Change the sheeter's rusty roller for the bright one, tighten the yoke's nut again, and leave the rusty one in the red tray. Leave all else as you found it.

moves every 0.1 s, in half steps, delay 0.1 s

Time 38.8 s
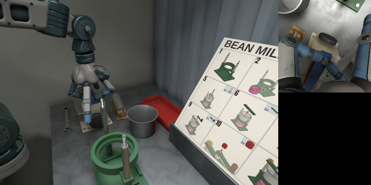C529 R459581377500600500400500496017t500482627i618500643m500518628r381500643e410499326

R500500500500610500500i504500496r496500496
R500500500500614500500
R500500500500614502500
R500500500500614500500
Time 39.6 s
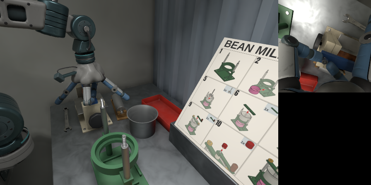C529 R459581377500600500503500600017t500482627i624500639m500518627r376500639e406499332

R500500500500614500500
R500500500500578500500t500505500m500495500
R500500500500492500500t500500499m500499500
R500500500500418500500t500501498m500498498r501500500
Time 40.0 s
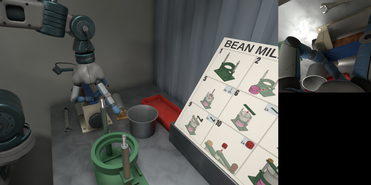C529 R459581377500600500562500579010t500486628i624500639m500514628r376500638e403499335

R500500500500390500500t500502497i497500503m500496496r504500503
R500500500500386500500t500503497i493500506m500495495r507500506
R500500500500386500500t500503498i493500506r507500505
R500498500500386500500i493500506r507500505
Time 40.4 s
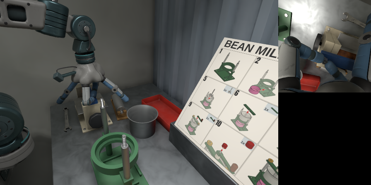C529 R459581377500600500488500599009t500486626i620500642m500514627r381500642e405499332

R500498500500386500500i493500505r507500505
R500500500500386500500i493500505r507500505
R500500500500388500500i494500504r507500505
R500498500500388500500t500502499i498500502m500497498r503500502
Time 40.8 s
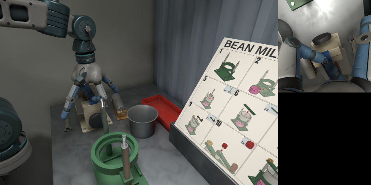C529 R459581377500600500418500557009t500486627i611500648m500514627r389500648e408499329

R500498498500388500500t500501500i503500498m500499500r497500498
R500500498500422500500t500498500m500502500r495500497
R500500500500506500500t500496499m500503499r496500497
R500500500500580500500m500503499
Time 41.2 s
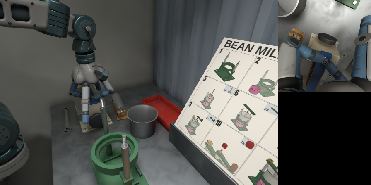C529 R459581377500600500400500498012t500485627i613500648m500515628r388500647e411499327

R500500500500610500500t500498500
R500500500500614500500i503500497r497500498
R500500500500614500500i506500495r493500495
R500500500500614500500r493500495
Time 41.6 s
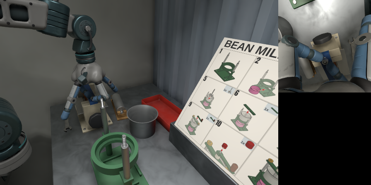C529 R459581377500600500428500569017t500482627i615500646m500518627r386500646e409499328

R500500500500614500500t500499501i506500495r493500494
R500500500500614500500i505500495r495500496
R500500500500612500500i505500496r496500497
R500500500500612500500t500505500m500495500
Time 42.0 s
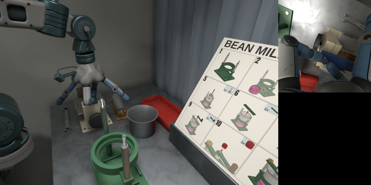C529 R459581377500600500503500600017t500482627i621500640m500518627r377500639e406499331

R500500500500612500500r499500499
R500500500500578500500t500505500
R500500500500494500500t500500499m500500499
R500500500500420500500t500501498i499500501m500498498r501500501
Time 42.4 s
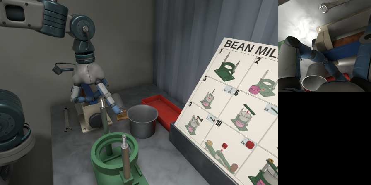C529 R459581377500600500561500579010t500486628i624500638m500514628r376500638e403499335

R500500500500388500500t500502497i496500504m500496496r505500504
R500500500500384500500i493500506m500495496r507500506
R500500500500386500500i493500506r507500506
R500500500500388500500t500503498i493500506r507500505
